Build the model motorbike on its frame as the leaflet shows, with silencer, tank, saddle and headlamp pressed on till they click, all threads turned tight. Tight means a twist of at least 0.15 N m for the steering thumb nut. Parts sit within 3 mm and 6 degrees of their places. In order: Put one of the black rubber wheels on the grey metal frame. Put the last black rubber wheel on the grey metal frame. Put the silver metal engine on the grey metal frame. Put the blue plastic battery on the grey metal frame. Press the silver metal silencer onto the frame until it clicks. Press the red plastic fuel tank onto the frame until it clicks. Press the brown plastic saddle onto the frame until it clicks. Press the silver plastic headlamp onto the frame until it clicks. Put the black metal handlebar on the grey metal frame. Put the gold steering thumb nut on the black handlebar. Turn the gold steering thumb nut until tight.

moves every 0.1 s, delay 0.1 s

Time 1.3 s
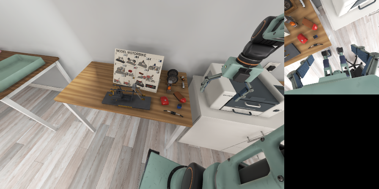C549 R594591333500600501593500462138e551499259

hold
B501501500
B504505500
B508511500
B512517500
B516521500
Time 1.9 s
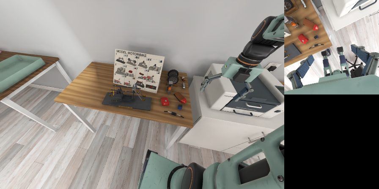C549 R594591333500600501593500462138e550499261

B520526500
B522529500
B524532500
B526534500
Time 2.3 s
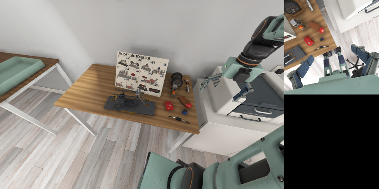C549 R594591333500600501593500462138e549499262

B527536500
B527537500
B527536499
B526534499
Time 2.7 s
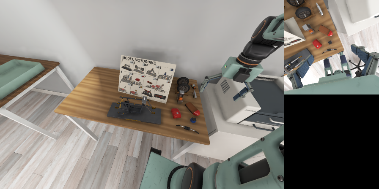C549 R594591333500600501593500462138e549499262

B524531500
B522529500
B520526500
B516522500
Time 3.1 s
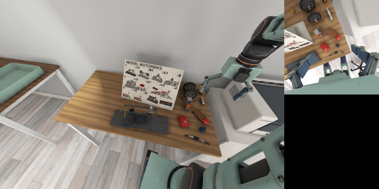C549 R594591333500600501593500462138e550498261

B513518500
B509512500
B506507500
hold
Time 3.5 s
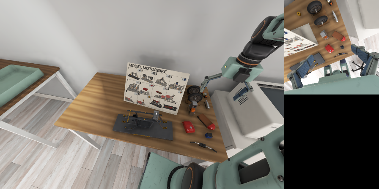C549 R594591333500600501593500462138e551499259

hold
hold
hold
hold
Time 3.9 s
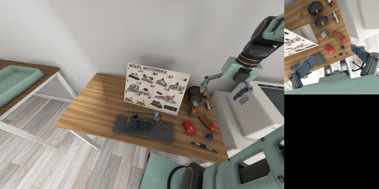C549 R594591333500600501593500462138e551499259

R502504507500494500500
R504508516499486500460
R506515530499474500460
R508521541500464500460
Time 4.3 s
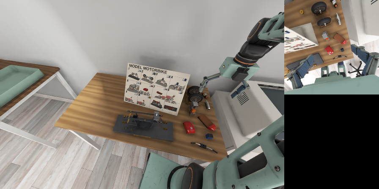C548 R596596343500600500600500491126e554500267

R510525547500459501460
R511525549500457501460
R511526549501456500460
R511527549502456500460
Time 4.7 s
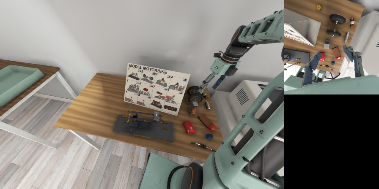C549 R601607364500600499584501554069e565510286

R511527549502456500466
R511526548501458500500
R509525543501463500500
R508523536501468500500
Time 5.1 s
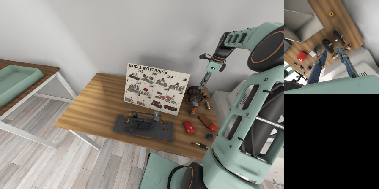C549 R605617381499600499545502589042e575526302

R506517525502477499500
R503511515502487499500
R501505507
hold
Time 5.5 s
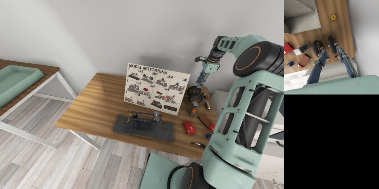C549 R606623389500600500523500597042e578534308

hold
R500499499500500500500
hold
hold
R500507502500499500500
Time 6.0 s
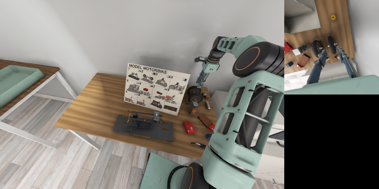C549 R606623389500600500523500597042e578534308

R499515504500498500500
R499521503500498500500
R499523501
R500518500
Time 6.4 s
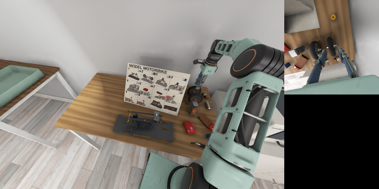C549 R606631390500600500521500598042e579537310

R500512500500500500467
R500506500
R500503500
hold
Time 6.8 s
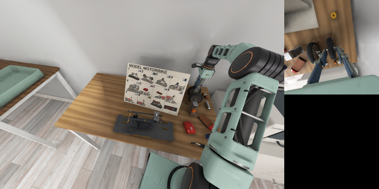C549 R606635390500600500521500598022e580538311

hold
hold
hold
R500492500
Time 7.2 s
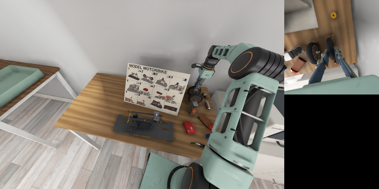C549 R606635390500600500521500598021e580538311

R500481501
R500463501
R500449500
R499441500
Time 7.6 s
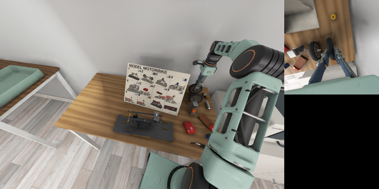C549 R606623390500600500521500598021e578534308

R497439500
R491439500
R484442499
R475444498500499500500
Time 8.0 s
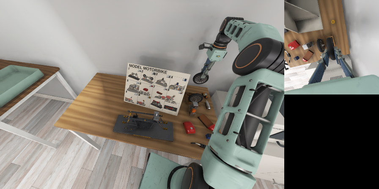C549 R603596390500600500521500598021e574530307

R467449497
R458455496
R452463494
R446470491
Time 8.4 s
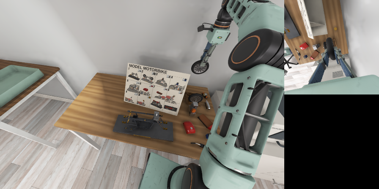C549 R587575388500600500520500598021e565524304

R443476488500499500500
R442483486
R442488484
R440493481
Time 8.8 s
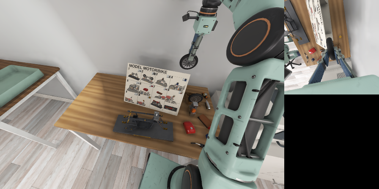C549 R562566383501600501519499598021e554514296

R442497479
R442500477499499501500
R444503475
R443506473
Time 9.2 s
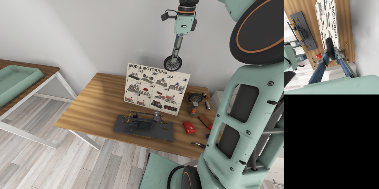C549 R537565373500600500518500598021e546507286

R445507472500499500500
R447510471
R448513469
R449514467
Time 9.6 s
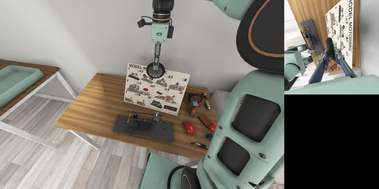C549 R512569361501600500517500598021e540503277

R450516466
R452518466500499500500
R453521466
R454524465
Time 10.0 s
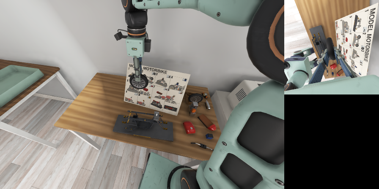C549 R491577346501600500517499599021e536501271

R456527465
R459531466
R463536468
R474541477500499501500
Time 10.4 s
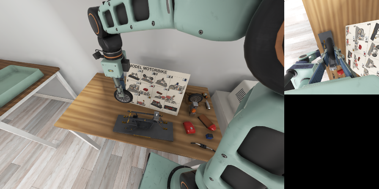C549 R472590331501600500516500599021e531501270

R484546485
R493547493
R498542498
R501530500
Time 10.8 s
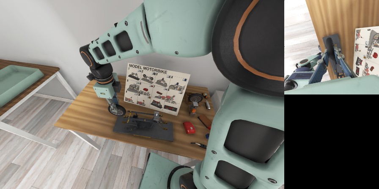C549 R465610325501600500516500599021e528504276

R501518501
hold
R500502500
hold
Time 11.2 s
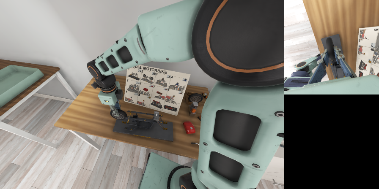C549 R465617325500600500516500599021e527505278

hold
R507503500
R513508499
R516514499
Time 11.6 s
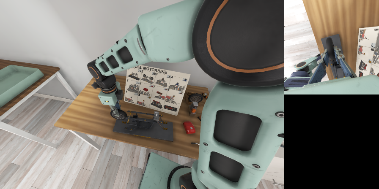C549 R467618325500600500516500599021e528504278

R515518500
R510518500
R505513499
R502506499
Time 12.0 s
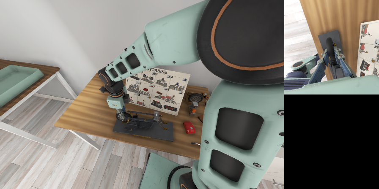C549 R473625325500600500516500599021e528505280

hold
R500500500
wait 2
R500503501
R500506501
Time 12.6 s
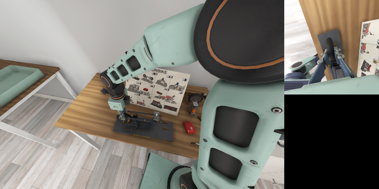C549 R473627325500600500516500599021e528505280

R500508501
R500507500
R500508500
R500507500
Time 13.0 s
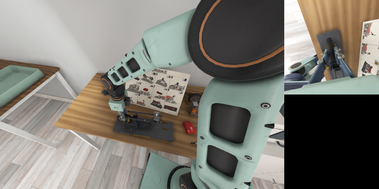C549 R473630325500600500516500599021e527506282

R500504500
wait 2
R500501500
R500502500
R500502500
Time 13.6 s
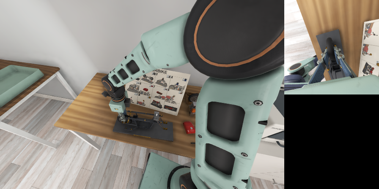C549 R473632325500600500516500599021e527507283

hold
hold
R500501500500500500515
R500500500
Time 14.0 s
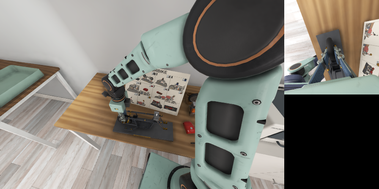C549 R473632325500600500516500599024e527507283

hold
hold
hold
hold
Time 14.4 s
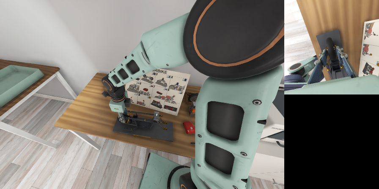C549 R473632325500600500516500599036e527507283

hold
hold
hold
hold
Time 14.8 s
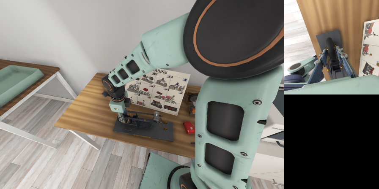C549 R473632325500600500516500599036e527507283

hold
hold
hold
hold
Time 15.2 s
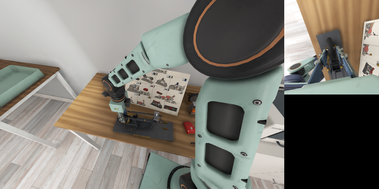C549 R473632325500600500516500599036e527507283

hold
hold
hold
hold
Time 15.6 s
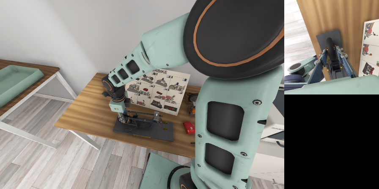C549 R473632325500600500516500599036e527507283

hold
hold
hold
hold
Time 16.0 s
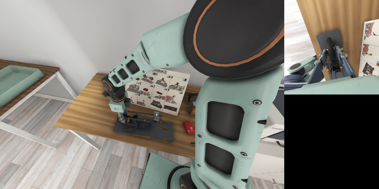C549 R473632325500600500516500599036e527507283

hold
hold
hold
hold
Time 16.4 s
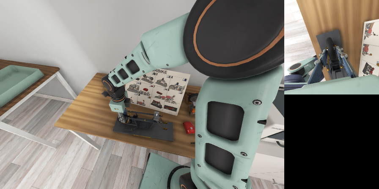C549 R473632325500600500516500599036e527507283

hold
hold
R500491500
R501480500
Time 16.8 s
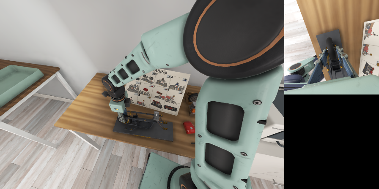C549 R473630325500600500516500599036e527506282

R502464500
R502456500
R501469500e510494488
R501490500e510500505
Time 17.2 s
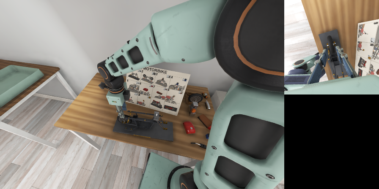C548 R473615325500600501516499599036e531503275

Re511503512
Re512504513
Re512505514
Re513506514
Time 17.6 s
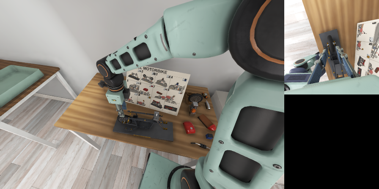C549 R474615325500600500516500599036e537504280

Re514507516
Re515508517
R499500500500500500506e515509518
R509488499e518501501
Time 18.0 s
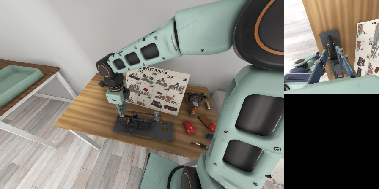C549 R473615325500600500516500599039e543507287

R525469498e520488473
R536464497500501500500
R538475498
R538485500
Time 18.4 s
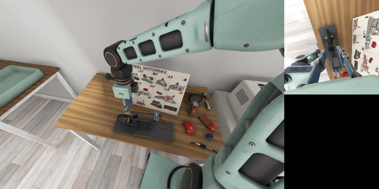C549 R489602324500600501517499599042e550501271

R539490501
R538494501499501500500e508495477
R538496503e522500490
R543497505e531504495
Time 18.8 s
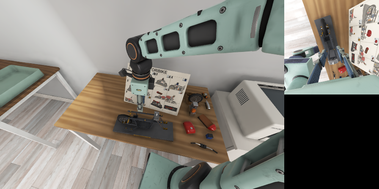C549 R503600325499600500517500599042e555499260

R550499507
R557502510
R560505514500501499500
R559507516
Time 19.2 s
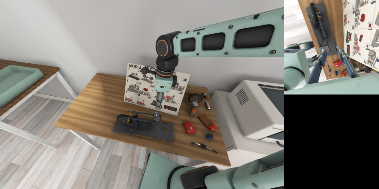C549 R527600330499600500518500598042e571503258

R559508519
R558509522
R557511525500501499500
R556513527
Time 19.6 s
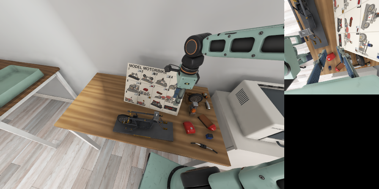C549 R553604339499600499519501598042e583508261

R553513529
R553514531
R552516533501501499500
R550517534
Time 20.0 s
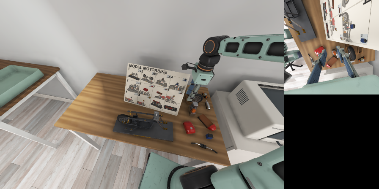C549 R577611352499600499519501598042e593517269

R548517535e523529525
R546518535501501499500
R540519531
R530516525
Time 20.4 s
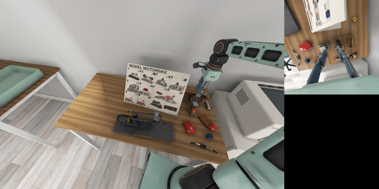C549 R596619365499600499520501598042e602530280

R518513517
R509509510
R502504504
hold
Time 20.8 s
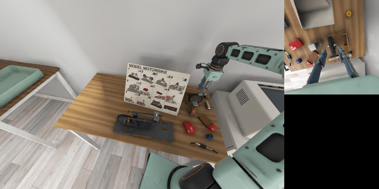C549 R602623370500600499520501598042e604535285

hold
hold
hold
R500501500
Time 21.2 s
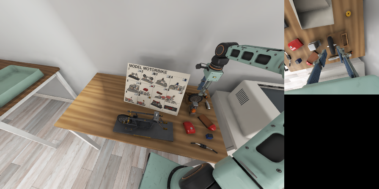C549 R602623370500600500521500598042e603534285

R501508501
R501515501500501501500
R500521500
R500523500500500500500
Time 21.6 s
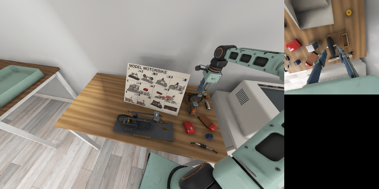C549 R602628370500600500522500598042e605537286

R500518500e505509503
R500512500500500500468
R500506500
R499504500
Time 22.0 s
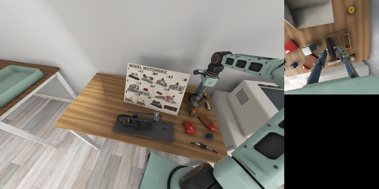C549 R602634370500600500521500598035e606539287

hold
hold
hold
hold
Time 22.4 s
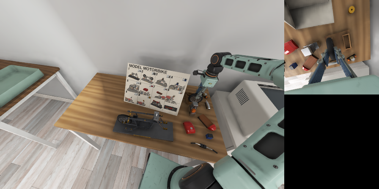C549 R602635370500600500521500598021e606539287

hold
hold
hold
hold
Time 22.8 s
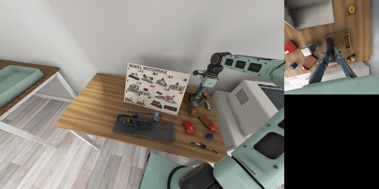C549 R602635370500600500521500598021e606539287

hold
hold
hold
hold
